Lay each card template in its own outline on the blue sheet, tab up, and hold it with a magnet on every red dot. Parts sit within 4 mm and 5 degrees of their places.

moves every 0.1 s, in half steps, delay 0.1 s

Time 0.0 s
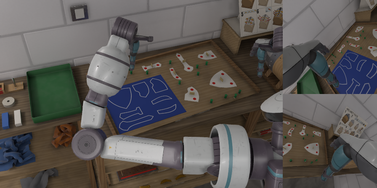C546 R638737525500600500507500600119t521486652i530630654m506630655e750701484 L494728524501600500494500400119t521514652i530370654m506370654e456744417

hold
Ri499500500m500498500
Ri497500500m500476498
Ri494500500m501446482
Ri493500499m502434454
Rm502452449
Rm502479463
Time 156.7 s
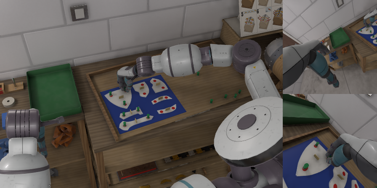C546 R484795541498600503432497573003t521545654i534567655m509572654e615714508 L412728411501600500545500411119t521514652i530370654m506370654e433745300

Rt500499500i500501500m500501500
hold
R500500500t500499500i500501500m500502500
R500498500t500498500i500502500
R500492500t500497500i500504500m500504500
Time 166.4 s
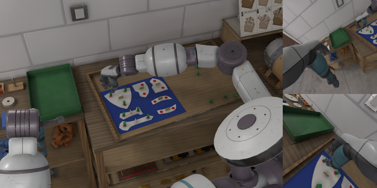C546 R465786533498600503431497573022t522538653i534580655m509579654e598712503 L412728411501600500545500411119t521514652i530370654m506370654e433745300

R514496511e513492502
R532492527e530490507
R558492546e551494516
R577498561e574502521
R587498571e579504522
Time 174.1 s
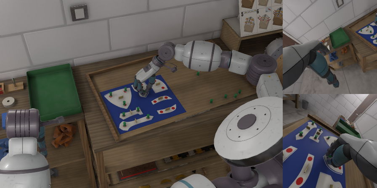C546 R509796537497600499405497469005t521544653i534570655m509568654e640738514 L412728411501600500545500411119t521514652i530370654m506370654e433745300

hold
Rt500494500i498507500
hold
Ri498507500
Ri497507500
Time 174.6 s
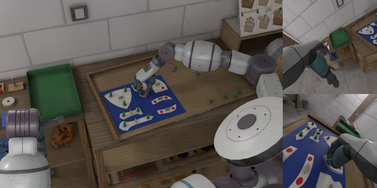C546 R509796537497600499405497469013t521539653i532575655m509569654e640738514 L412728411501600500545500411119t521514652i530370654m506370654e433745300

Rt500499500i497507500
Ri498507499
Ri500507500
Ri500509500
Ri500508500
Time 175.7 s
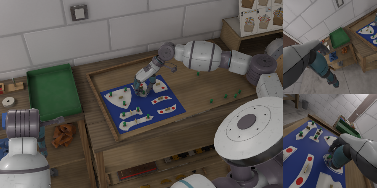C546 R509796537497600499405497469024t521537653i530593655m509569654e640738514 L412728411501600500545500411119t521514652i530370654m506370654e433745300

R500482500
R500472500
R500466500
R500476500
hold
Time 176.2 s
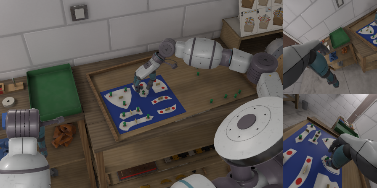C546 R509789537497600499405497469024t521537653i530593655m509570655e640736514 L412728411501600500545500411119t521514652i530370654m506370654e433745300

hold
hold
R500494500i504498500m500510500
R500488500i504494500
Ri503491500
Ri501489500
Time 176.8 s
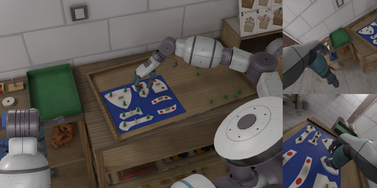C546 R509788537497600499405497469026t521537653i533589655m509578654e640736514 L412728411501600500545500411119t521514652i530370654m506370654e433745300

Rt501502500i500501500m500499500
Rt501506498i500501499m500497499
Rt500499500i500496500m501500500
Rm500501500
hold
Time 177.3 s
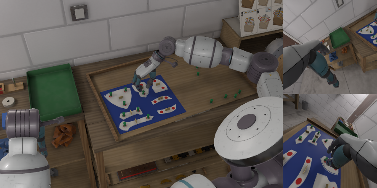C546 R509788537497600499405497469021t522539653i534582655m509578654e640735514 L412728411501600500545500411119t521514652i530370654m506370654e433745300

hold
R517492508e513492500
R537484518500502500500e531490499
R566484532499508502500e561492496
R589492542499514502500e578494494
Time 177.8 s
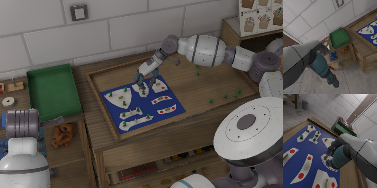C546 R514786539497600499405497470022t521537653i534579655m509579654e643734514 L412728411501600500545500411119t521514652i530370654m506370654e433745300

R603496550500520500500e591496489
R604498551500524500500e591500486
R604500551500524500500e592500482
R603500550500524500500e587494478
R603500550500524500500e580498478
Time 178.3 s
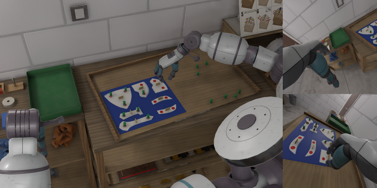C546 R540785552496600500401496489022t521537653i534579655m509579654e666734510 L412728411501600500545500411119t521514652i530370654m506370654e433745300

R603498550498524499500e578498474
R604502551500524497500e573502473
R601498552501524498500e569500472
R603502550500524500500e563500473
R600500551500522500500
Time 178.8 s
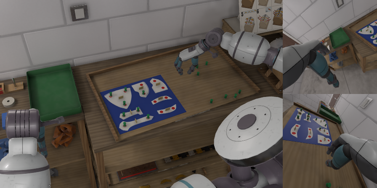C546 R567785565497600500401497511022t521537653i534579655m509579654e686734504 L412728411501600500545500411119t521514652i530370654m506370654e433745300

R589510545500516500500
R573522536501510498500
R545528524
R519524512
R503516502
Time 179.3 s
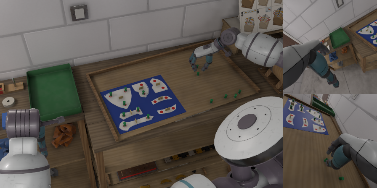C546 R586789574497600501402497521022t521537653i534579655m509579654e698736498 L413728411501600500545500411119t521514652i530370654m506370654e433745300

R498506499500500500500
hold
hold
R500508500t500502500i500498500m500499500e500494500
R499518502t500505500i500495500m500495500
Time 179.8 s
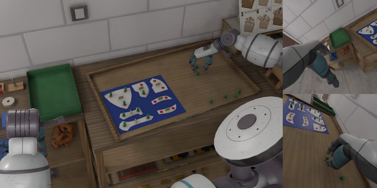C546 R586791574497600501402497521022t521537653i534579655m509579654e698737498 L413728411501600500545500411119t521514652i530370654m506370654e433745300

R499522502500498500500i500494500
R499522502t500505500i500494500m500495500
R502514501t500504500i500494500m500495500
R502508501t500504500i500494500m500495500
Rt500505500i500494500m500495500
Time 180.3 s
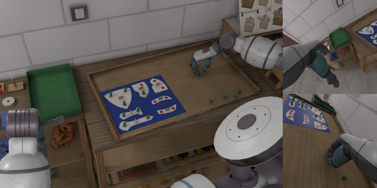C546 R586795575497600501402497520008t521543653i534571655m509572654e697738498 L412728411501600500545500411119t521514652i530370654m506370654e433745300

Rt500499500i500499499m500495500
Rm500495500
Rt501503499i499496499m500500499
Rt501505499
Rm500502500
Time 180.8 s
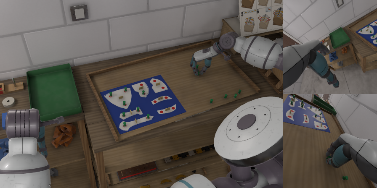C546 R586795575497600501402497520004t521543653i534569655m509567654e697738498 L412728411501600500545500411119t521514652i530370654m506370654e433745300

hold
hold
R500480500
R494458498
R470440493
R444438485e469466514
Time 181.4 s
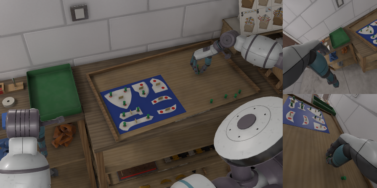C546 R585791575497600501402497520004t521544653i534568656m509569655e697737498 L413728411501600500545500411119t521514652i530370654m506370654e433745300

R417456477500502500500
R401478472500504500500
R395498470e439486527
R395500473500504500500e435482526
R395500473500504500500e431484525
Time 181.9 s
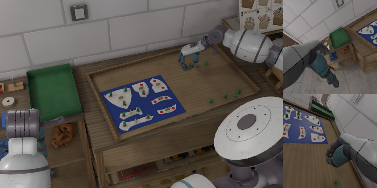C546 R564782569497600501403497522004t521544653i534568656m509569655e686731504 L412728411501600500545500411119t521514652i530370654m506370654e433745300

R395500470500504500500e430486522
R395498470502504501500e426484522
R395500470502504501500e425486519
R395504470502504501500e418488518
R393502472502504501500e419486514
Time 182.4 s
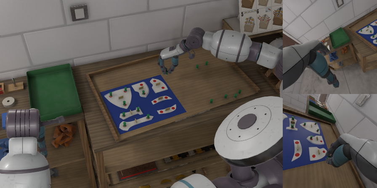C546 R537782562497600501403497526004t521544653i534568656m509569655e666727510 L413728411501600500545500411119t521514652i530370654m506370654e433745300

R396504471502504501500e416486512
R401514472500504500500e418494508
R417534477e432508506
R439556484e448520506
R469558491
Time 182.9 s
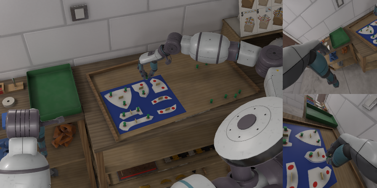C546 R511786555498600501404498529004t521544653i534568656m509569655e645725513 L412728411501600500545500411119t521514652i530370654m506370654e433745300

R491546498
R502526501
hold
hold
hold
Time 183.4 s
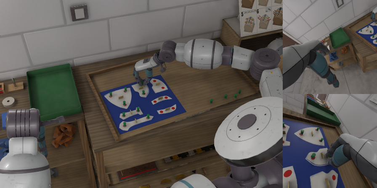C546 R507795554497600501404497529004t521544653i534567655m509569655e641730513 L413728411501600500545500411119t521514652i530370654m506370654e433745300

R496500502
R493500502
hold
hold
hold
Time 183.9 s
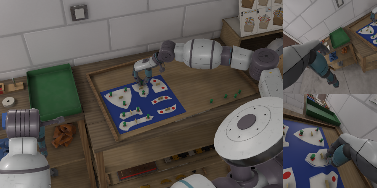C546 R506795554497600501404497529004t521544653i534567655m509569655e640730513 L412728411501600500545500411119t521514652i530370654m506370654e433745300

R500500500
hold
hold
Rt500501500i500499500
Rt500501500i500499500m500499500
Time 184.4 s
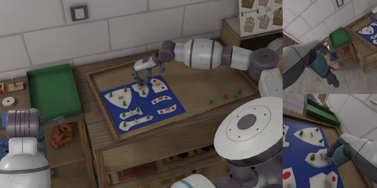C546 R506795554497600501404497529004t521544653i534567655m509569655e640730513 L412728411501600500545500411119t521514652i530370654m506370654e433745300

Rt500499500i500501500m500501500
hold
R500502500t500499500i500502500m500502500
Rt500499500
Rm500502500
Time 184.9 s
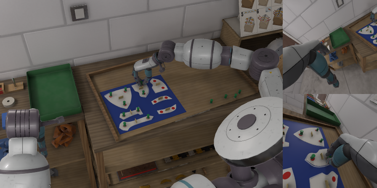C546 R506795554497600501404497529006t521543654i534568655m509571655e640730513 L412728411501600500545500411119t521514652i530370654m506370654e433745300

Ri500501500m500501500
Rt500501500i499503500
Rt501502499i499502499m500499499
hold
Rt500501500
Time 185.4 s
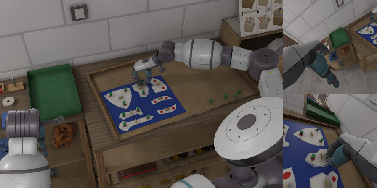C546 R506795554497600501404497529008t521543653i533571655m509572655e640730513 L412728411501600500545500411119t521514652i530370654m506370654e433745300

Rt500501500
Rt499493500i498507500
hold
Ri498507500
Ri498507499
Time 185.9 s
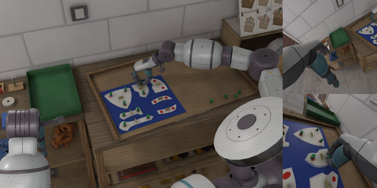C546 R506795554497600501404497529014t521539653i532576654m509571654e640730513 L412728411501600500545500411119t521514652i530370654m506370654e433745300

Ri498507500
Ri499509500
Ri500510500
Ri500508500
hold
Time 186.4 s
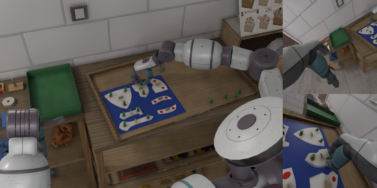C546 R506795554497600501404497529022t520537653i530588654m509571654e640730513 L412728411501600500545500411119t521514652i530370654m506370654e433745300

hold
R500498500
R500496500
R500490500
R500484500
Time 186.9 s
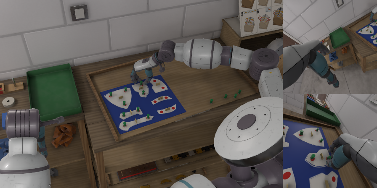C546 R506795554497600501404497529025t520537653i530593654m509571654e640730513 L412728411501600500545500411119t521514652i530370654m506370654e433745300

R500472500
R500466500e502480497
R500476500
hold
R500502500
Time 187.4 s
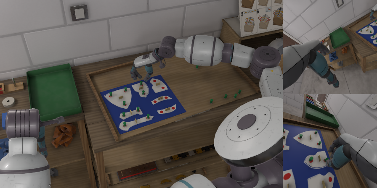C546 R506789554497600501404497529025t520537653i530593654m509571654e640726513 L413728411501600500545500411119t521514652i530370654m506370654e433745300

hold
Rt501500500i504500500m500508500
R500494500i504497500
R500490500i503493500
R500490500i501490500
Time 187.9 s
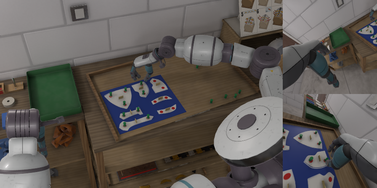C546 R506788554497600501404497529027t521537653i533591654m509578654e640727513 L412728411501600500545500411119t521514652i530370654m506370654e433745300

Ri500489500
Rt501505499i500501500m500498499
Rt500500501i500501500m500500501
Rt500499500i500498500
Rt500501500i500497500m500499500
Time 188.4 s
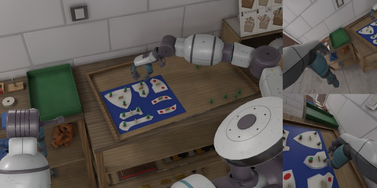C546 R506787554497600501404497529023t521539653i534584654m509579654e640726513 L412728411501600500545500411119t521514652i530370654m506370654e433745300

Rt500499500i500496500m500500499
hold
Rm500501500
R500492497
R498482493
R495480484
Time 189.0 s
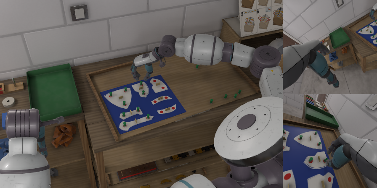C546 R506786554497600501404497529022t521537653i534580654m509579654e640726513 L412728411501600500545500411119t521514652i530370654m506370654e433745300

R492488474
R494494478
hold
hold
hold
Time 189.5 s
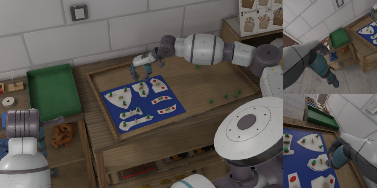C546 R504784550497600501404497529022t521537653i534580654m509579654e640724513 L412728411501600500545500411119t521514652i530370654m506370654e433745300

hold
hold
Rt500494501i499507502m500496498
Rt500479503i497522504m498482483
Rt500467502i494535502m498475461
Rt500458498i492539497m500483453
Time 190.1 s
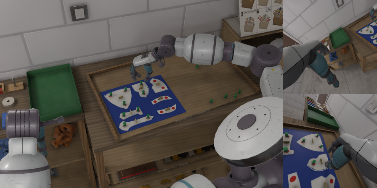C546 R504784550497600501404497529036t521524656i532595658m507566643e640724513 L412728411501600500545500411119t521514652i530370654m506370654e433745300

Rt500469496i493528495m501494460
Rt500482496i493514496
Rm501500491
Rm500500497
R500500500500504500500t501506501i500499500m500500498
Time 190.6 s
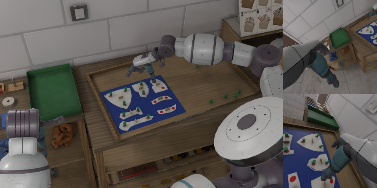C546 R504784550497600501404497529084t521487652i521629653m508554594e640724513 L412728411501600500545500411119t521514652i530370654m506370654e433745300

R498502496500524497500t500510501i500496501e494470495 Le500498500
R496506492498546493500t500512501i500493502
R494504488498558496500t500511500i500491501
R496506489500564497500t500510500i500490501e471450488
R497504490501566498500t500510500i500490500e465448486
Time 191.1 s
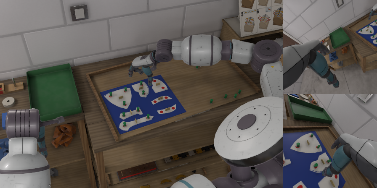C546 R504785548500600499419500558065t522502653i522619655m508554593e638717511 L412728411501600500545500411119t521514652i530370654m506370654e433744300

R496504492503566500500t500511500i500490500e457458487
R496506492503566500500t500511500i500489500e451470488
R497510490501564498500t500512500i500489500e448478489
R498510493501550498500t500510500i500489500e452486491
R496510495501534498500t500509500i500489500e462494494
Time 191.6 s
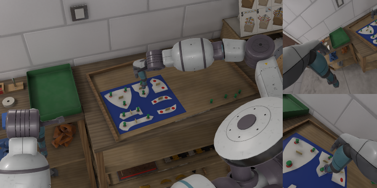C546 R503787546500600500464500593040t521518653i522602655m508554593e627708508 L412728411501600500545500411119t521514652i530370654m506370654e433745300

R500510497501518498500t500508500i500489500e475498496
Rt500508500i501489500
R500500500t500508500i501489500
Rt500509500i501489500
Rt500509500i501489500
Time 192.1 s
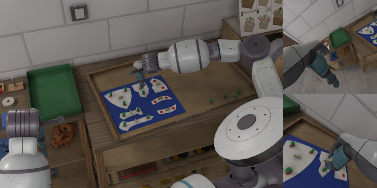C546 R503788546500600500475500597019t521531653i523585655m508554593e622707507 L413728411501600500545500411119t521514652i530370654m506370654e433745300

Rt500509500i501494500
Rt500503500i501495500
Rt500503500
Rt500503499i500494499m500500499
Rt500501500i500499500m500501500
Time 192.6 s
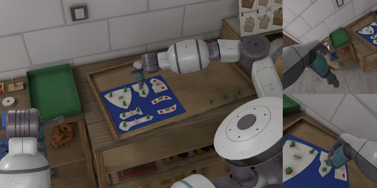C546 R503788546500600500475500597005t521540653i524576655m508554593e622707507 L412728411501600500545500411119t521514652i530370654m506370654e433745300

Rt500501500m500500501
Rm500500501
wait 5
R498514499t500503500i500496500
R498528499t500505500i501495500
R500536500t500505500i501494500
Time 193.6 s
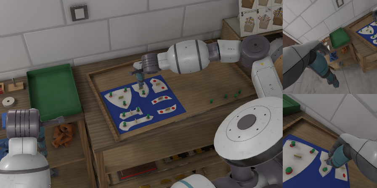C546 R503790545500600500475500597001t522542653i524573655m508554593e622707508 L413728411501600500545500411119t521514652i530370654m506370654e433745300

R500532500t500505500i501494500
R500522500t500504500i501494500
R500514500t499500500i500496500
Rt500504499i500495498m500500498
Rt500505498m500499496
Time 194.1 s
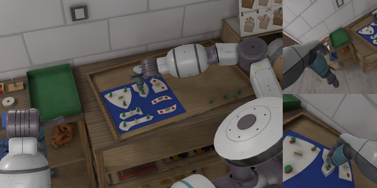C546 R503796546500600500475500597000t521547654i525566656m508554593e621711509 L413728411501600500545500411119t521514652i530370654m506370654e433745300

Rt501506498
Rt501506498i500499499m500500496
Rm500500496
Rm500500496
hold
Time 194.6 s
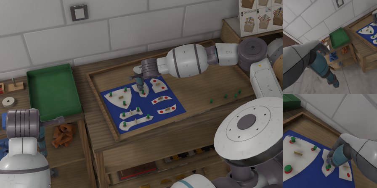C546 R503796546500600500475500597000t521546653i525563655m508554587e621711509 L412728411501600500545500411119t521514652i530370654m506370654e433745300

Rm500501497
hold
hold
R503500500500508500500e492492497
R504500501500512500500
R503500500500510500500
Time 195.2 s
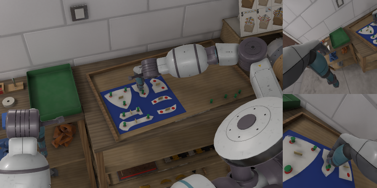C546 R503796546500600500477500597000t521546653i525563655m508555583e621711508 L413728411501600500545500411119t521514652i530370654m506370654e433745300

hold
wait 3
Rt501505499i500501500
Rt500502499
Rt500499500
hold
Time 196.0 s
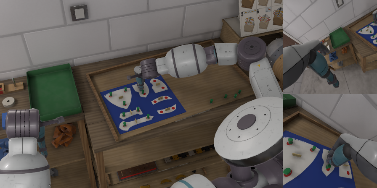C546 R504796546500600500481500598000t521545654i525563655m508555583e620710508 L412728411501600500545500411119t521514652i530370654m506370654e433745300

Ri499502501
Rt500500499i499504501
Rt500498500i499506502
Rt501494500i499509501m500500503
Rt501492500i499510500m500499506
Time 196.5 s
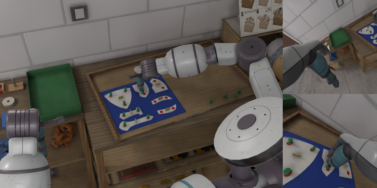C546 R504796546500600500481500598000t521543653i525566655m508555583e620710508 L412728411501600500545500411119t521514652i530370654m506370654e433745300

Rt500492500m500500507
Rt500495500m500500506
Rt500501500i500503499
Rt500503500m500500502
R500494503t500504500i499502500
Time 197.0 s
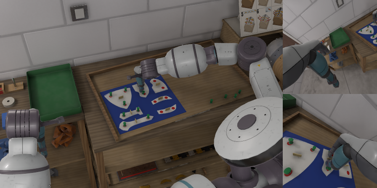C546 R504796545500600500481500598008t521535653i524574655m508554592e620710508 L413728411501600500545500411119t521514652i530370654m506370654e433745300

R500486503t500504500i499503501
R500476500i499503501
R498472499t500502500i500501500
R500478500i500499500
R500492500
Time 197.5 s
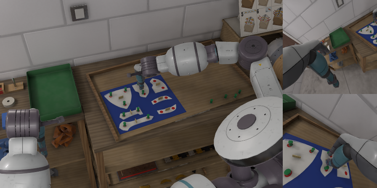C546 R504792546500600500481500598004t522541653i524576655m508554593e621709508 L413728411501600500545500411119t521514652i530370654m506370654e433745300

hold
hold
R500484500t500499500i500502500e501486496
R499470504t500496500i500504500
R495464516
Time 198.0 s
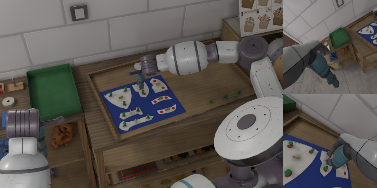C546 R504790546500600500481500598004t522541653i524575655m508554593e621708507 L412728411501600500545500411119t521514652i530370654m506370654e433745300

R494474528
R493486525
R497496510
hold
hold
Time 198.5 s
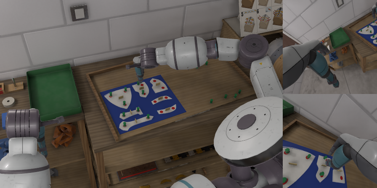C546 R502784550501600500481500598009t521537653i524579655m508554593e620706507 L412728411501600500545500411119t521514652i530370654m506370654e433745300

hold
hold
Rt500498500i499503500m500500501
Rt499488502i500515502m499501513
Rt499470503i503530503m498512538
